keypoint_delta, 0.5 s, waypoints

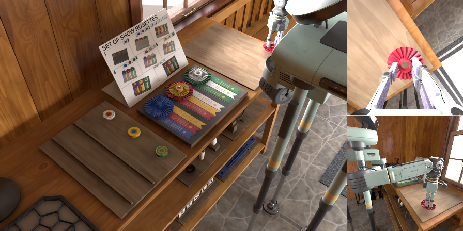R 508 1056 1521, 0 100 0, 98 0 19, 33. Base. Camera 1132, 0 72 69, 100 0 0

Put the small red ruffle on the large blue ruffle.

R408473433504499495493500503 B500500500
